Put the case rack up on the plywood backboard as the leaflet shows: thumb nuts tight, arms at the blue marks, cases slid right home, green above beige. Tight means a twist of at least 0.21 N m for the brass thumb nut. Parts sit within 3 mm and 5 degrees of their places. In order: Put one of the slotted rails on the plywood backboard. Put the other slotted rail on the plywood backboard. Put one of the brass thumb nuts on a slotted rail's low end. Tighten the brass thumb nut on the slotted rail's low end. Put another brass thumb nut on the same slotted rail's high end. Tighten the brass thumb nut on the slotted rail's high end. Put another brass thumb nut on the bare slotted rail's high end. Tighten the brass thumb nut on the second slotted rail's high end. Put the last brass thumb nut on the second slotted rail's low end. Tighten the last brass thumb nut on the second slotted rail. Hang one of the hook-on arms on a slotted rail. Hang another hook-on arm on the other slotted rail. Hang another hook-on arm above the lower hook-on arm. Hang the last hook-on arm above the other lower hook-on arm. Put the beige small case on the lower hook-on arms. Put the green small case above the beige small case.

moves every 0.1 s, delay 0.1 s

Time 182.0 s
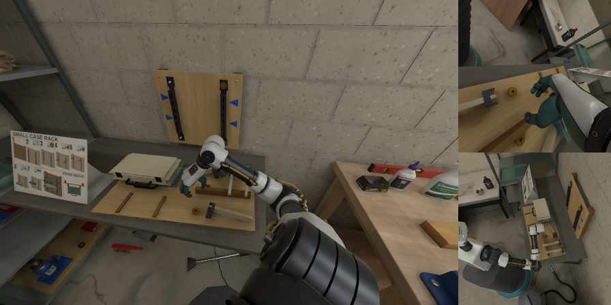C537 R466628354500599514415508448044t515517624i524576625m506576625r490540566l479539559e549604325 E449536

R497520477488495499500
R498510487494497500500
R499503494
hold
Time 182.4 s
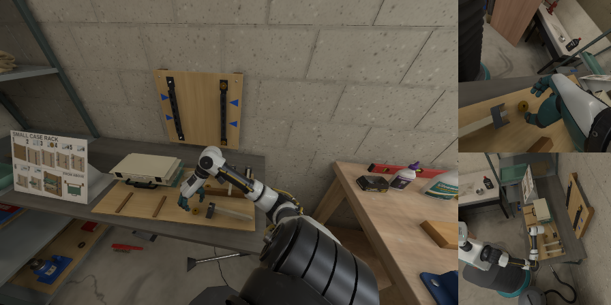C537 R465636346501600500418501442044t515517624i524576625m506576625r490540566l479539559e546611321 E449536

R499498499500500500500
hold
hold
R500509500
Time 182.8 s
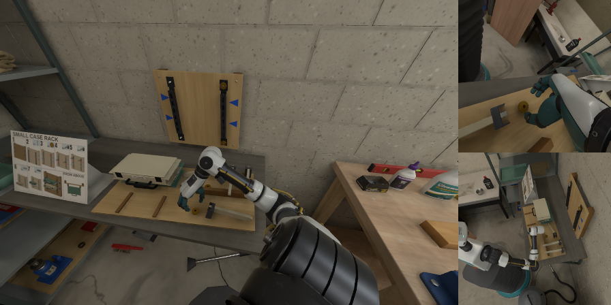C537 R465636345500600500418500442044t515517624i524576625m506576625r490540566l479539559e546611321 E449536

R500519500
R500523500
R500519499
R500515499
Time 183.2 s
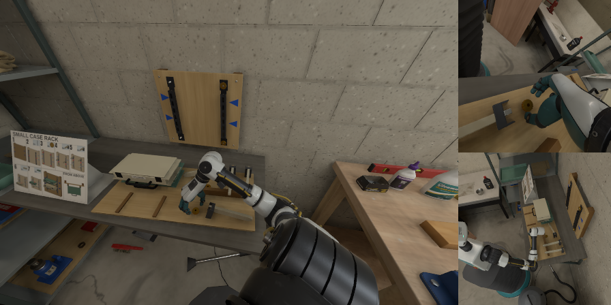C537 R465643346500600500418500442044t515517624i524576625m506576625r490540566l479539559e545614318 E449536

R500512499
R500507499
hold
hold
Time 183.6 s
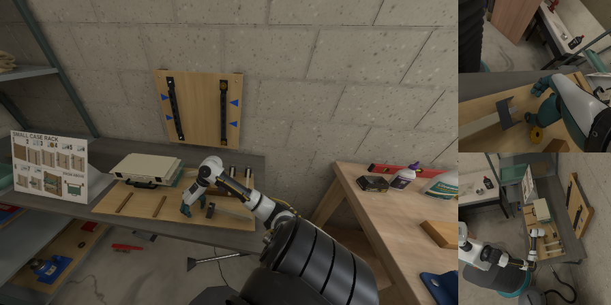C537 R465648346500600500418500442044t515517624i524576625m506576625r490540566l479539559e544616316 E449536

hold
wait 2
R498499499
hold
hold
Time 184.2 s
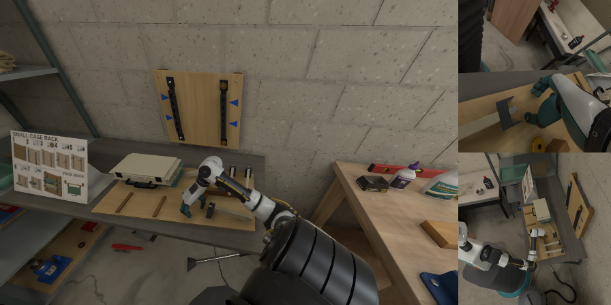C537 R465648346500600500418500442044t515517624i524576625m506576625r490540566l479539559e544616316 E449536

hold
R500486499
R501475500500501500500
R503469507500506500500
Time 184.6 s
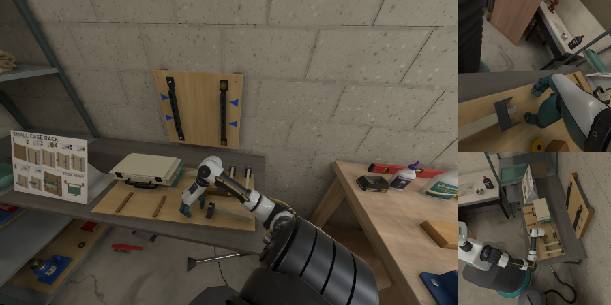C537 R465646346500600500418500442044t515517624i524576625m506576625r490540566l479539559e544616316 E449536

R506472515500513500500
R509481524500520500500
R512491530500524500500
R512498530500524500500
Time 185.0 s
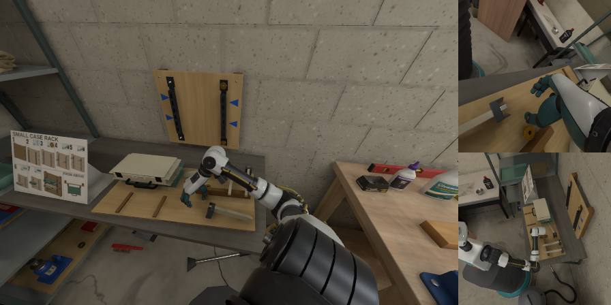C537 R467636352501600500410501456044t515517624i524576625m506576625r490540566l479539559e551606323 E449536

R511499527500522500500
R509499521500517500500
R507499516501512500500
R503499509501507501500
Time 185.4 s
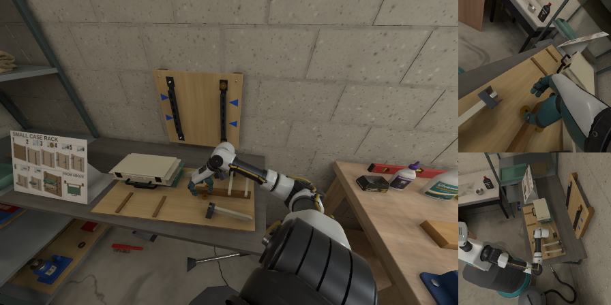C537 R471636363501600499401501485044t515517624i524576625m506576625r490540566l479539559e560597325 E449536

hold
hold
hold
R500509499
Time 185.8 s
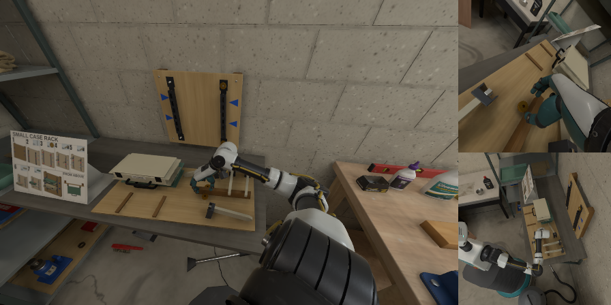C537 R472636365500600500400500491044t515517624i524576625m506576625r490540566l479539559e562595326 E449536

R500519499
R499523498
R499519499500500500500
R499515499
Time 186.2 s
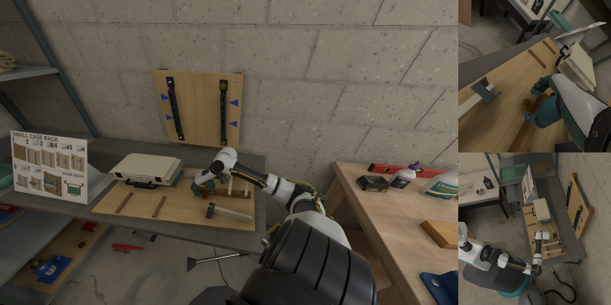C537 R472643365500600499400500491044t515517624i524576625m506576625r490540566l479539559e560600323 E449536

R500512499
R500507499
R500502499
hold
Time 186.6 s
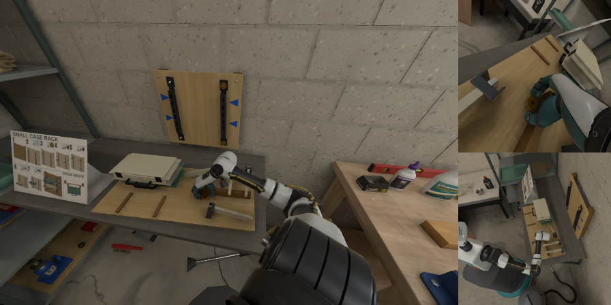C537 R472648365500600499400500491044t515517624i524576625m506576625r490540566l479539559e558604321 E449536

hold
R500500499t500505500i500496500m500495500
hold
R500500499501500499500i500496500m500495500
Rt500504500i500496500m500495500
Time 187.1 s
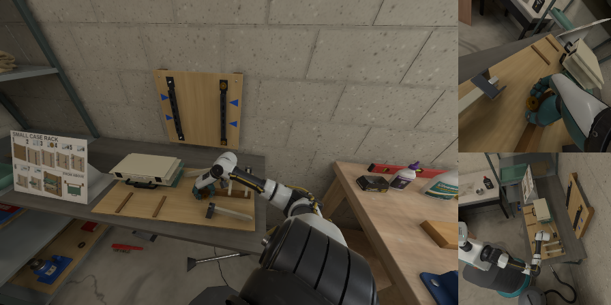C537 R472648365500600500400500491036t515521624i524573625m506572625r490540566l479539559e558604320 E449536

R499499499i500496500m500495500
Rt500504500i500496500m500495500
Rt500504500i500496500m500495500
Rt500504500i500496500m500497500
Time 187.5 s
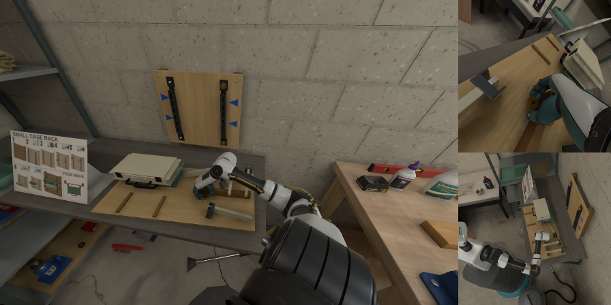C537 R472649365501600500400501491028t515525624i524568625m506567626r490540566l479539559e558605320 E449536

Rt500499500i500496500m500500499
Ri500496500m500500499
Rt501515496i499495498m500492497r500500499l500501499
R500491499t503531490i498489497m499485495r500500497l500500498
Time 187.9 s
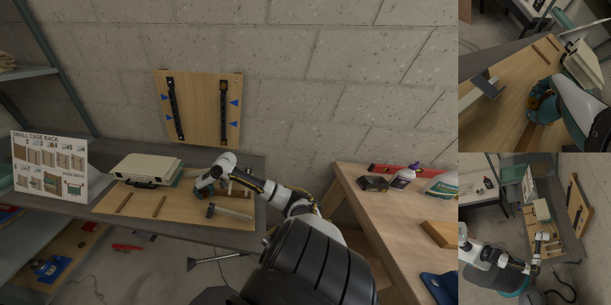C537 R472649365501600500400501491027t515524624i524565625m506566625r490540566l479539559e558605320 E449536

R500478499t503528491i498491497m499487495l501500497
R497463502502499501500i498489496m499486494r500500497l501500497
R492452507506497503500t502527491i498487496m500484494r500500497
R484447514511495505500t502530488i498485495m500483492r500500497l500500498
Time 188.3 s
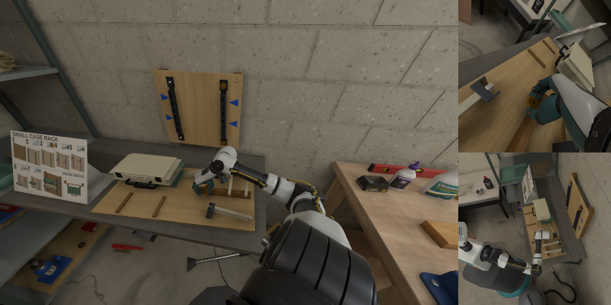C537 R472639366500600502401500490022t516528624i524565625m506565625r490540562l479539556e560600323 E449536

R477447521517494507500t503534485i498484494m499481491r500500497l500500498
R472448526522493509500t504538483i497483494m498480491l500500498
R471448528524492510500r500501497l500501498
R471448528525492510500t503537483m500480490l500501498
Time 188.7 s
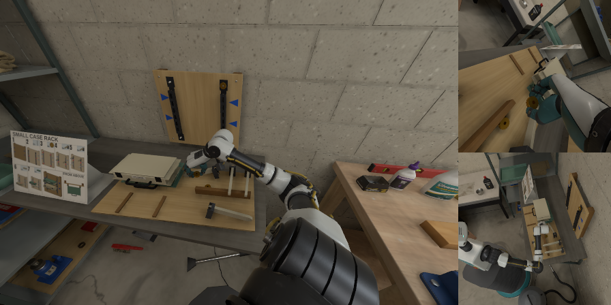C537 R463618376488596526402493480022t516528624i524565625m505565625r490540559l479539554e556596328 E449536

R472448528525493510500
R472448527525493510500
R472449526525494510500r499501499l500501499
R471448527525494510500
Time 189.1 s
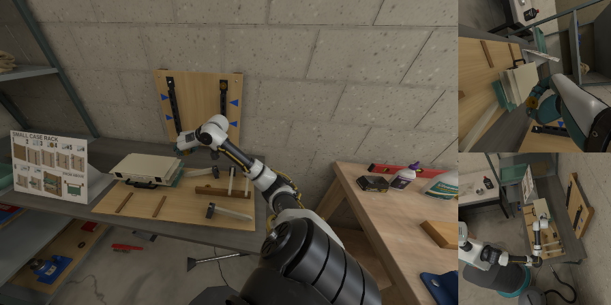C537 R451597389472579554406489467022t516528624i524565625m508565625r490541557l479540552e543599331 E449536

R472449526525495510500
R472449526525496509500r500502499l500501499
R472449526526497509500
R471448526526497509500
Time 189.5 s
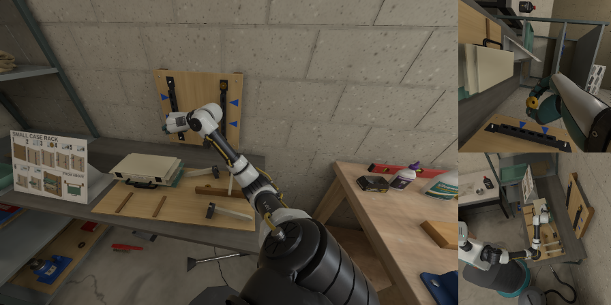C537 R439576401459552574410490457022t516528624i524565625m508565625r490542556l478542551e526600333 E449536

R471448525526498508500
R472450524524499507500
R474453521522500507500
R478460518519500506500
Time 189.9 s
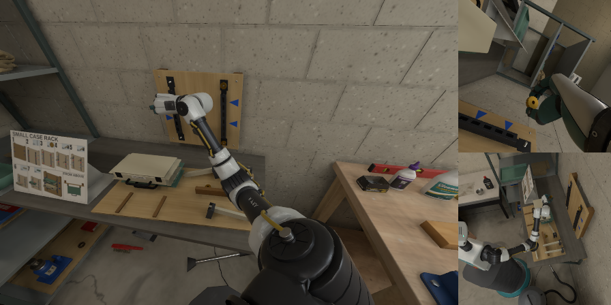C537 R427555412453520586412496452022t516528624i524565625m508565625r490543556l478542550e508596334 E449536

R484469513516501504500
R490479508510501503500
R495489502
hold
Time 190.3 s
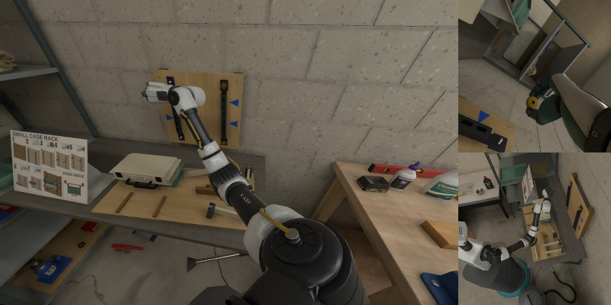C537 R421544418453502588412500453022t516528624i524565625m508565625r490543556l478542550e498590334 E449536

R501498498501500500500
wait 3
Rt502537483i498483494m497479490
R500498497
hold
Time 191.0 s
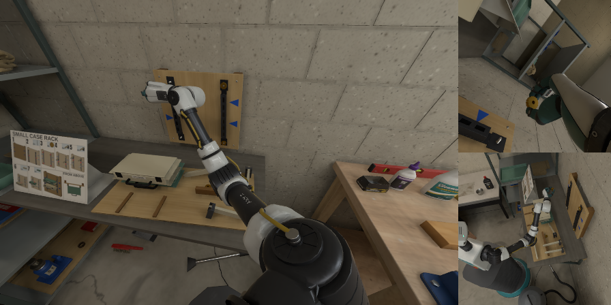C537 R421544418453501588412500453022t516528624i524564625m508565625r490543556l478542550e498590334 E449536

hold
hold
B501501499
B505505495
B510511490
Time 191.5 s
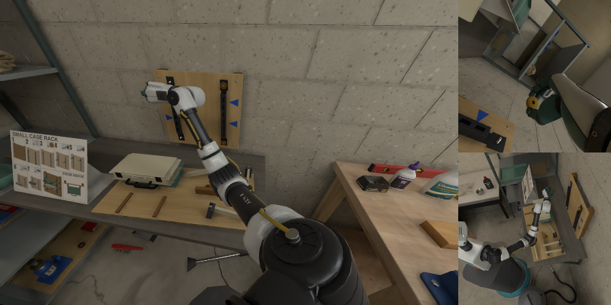C537 R421544418453501588412500453022t516528624i525564625m507565625r490543556l478542550e497590334 E449536

B515516484
B521521479
B526527474
B531531470
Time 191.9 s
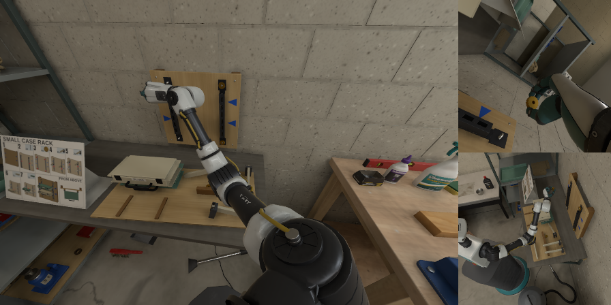C537 R420544417453501588412500453022t516528624i525564625m507565625r490543556l478542550e497590334 E449536

B536536465
R500498499 B540539461
B543542458
B547545454
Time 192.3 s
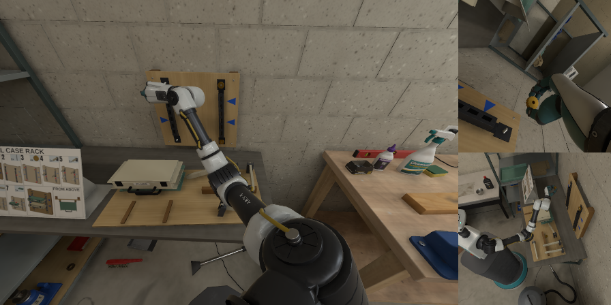C537 R421544417453501588412500453022t516528624i525564625m507565625r490543556l478542550e498590335 E449536

B549548452
B550549451
B551550451
B552550450
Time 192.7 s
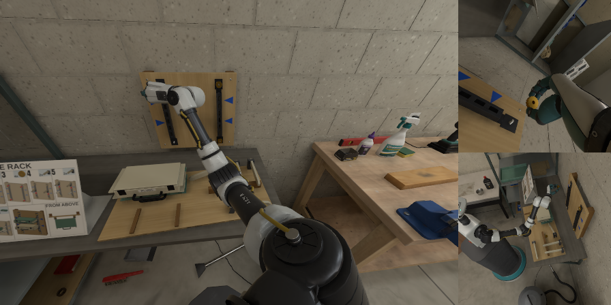C537 R421544418453501588412500453022t516528624i525564625m507565625r490543556l478542550e500590335 E449536

B553551448
B551549450
B551549450
B548546454
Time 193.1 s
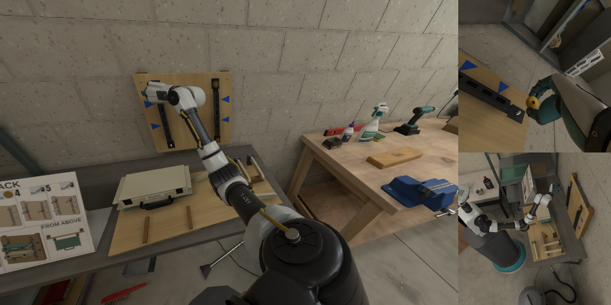C537 R421544418453501588412500453022t516528624i525564625m507565625r490543556l478542550e500590335 E449536

B547546455
B542542459
B539539461
B535534465
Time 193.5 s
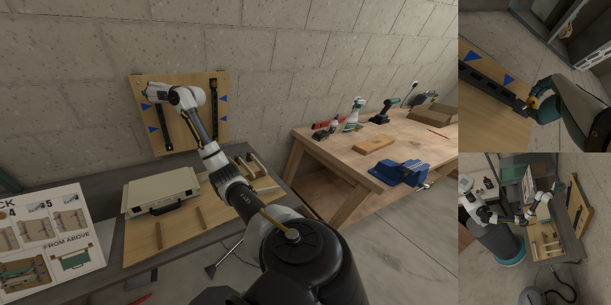C537 R421544418453501588412500453022t516528624i525564625m507565625r490543556l478542550e500590335 E449536

Ri497484494m498478489 B531530469
B526526474
B520521480
B514516485
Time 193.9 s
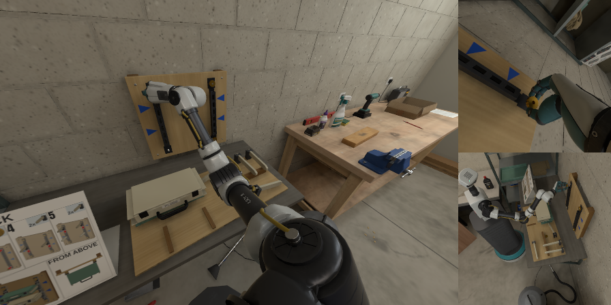C537 R422544418453501588412500453021t516528624i525564625m507565625r490543556l478542550e500590335 E449536

B509510491
B504504496
hold
hold
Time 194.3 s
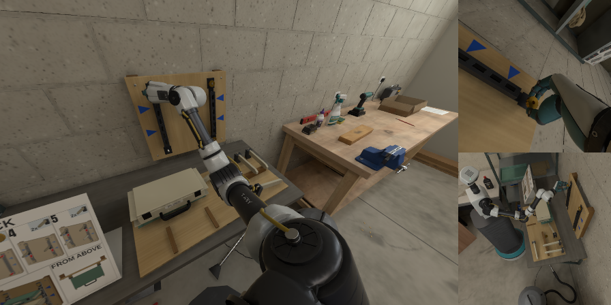C537 R422544418453501588412500453021t516528624i525564625m507565625r490543556l478542550e500590335 E449536

hold
hold
R494497493501499500500
R492496491501498500500
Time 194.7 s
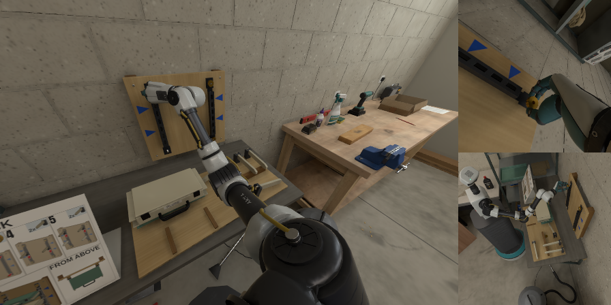C537 R421544417453501588412500453021t516528624i525564625m507565625r490543556l478542550e498590334 E449536

R493495491
R496496494
R498497496
hold
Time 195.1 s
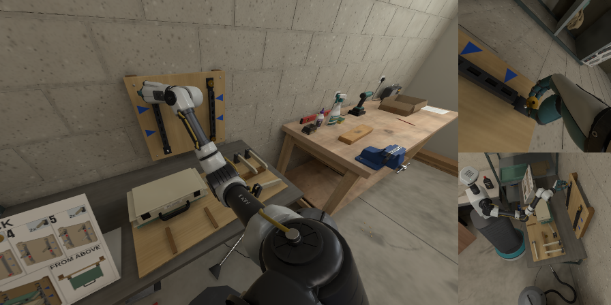C537 R418543415451500587413501451021t516528624i525564625m507565625r490543556l478542550e496590334 E449536

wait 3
R500497500
R500497502
R500497503
R499497503
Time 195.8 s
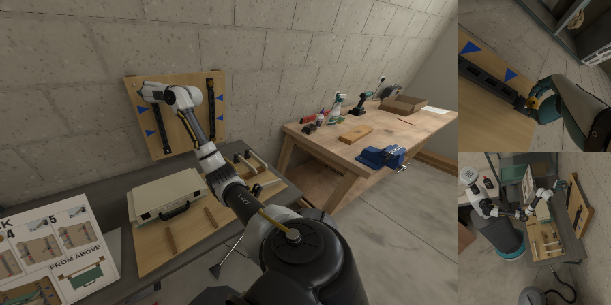C537 R418543416451500587413500451021t516528624i525564625m507565625r490543556l478542550e496589334 E449536

R498498504
R497498504
R497498503
R497497503
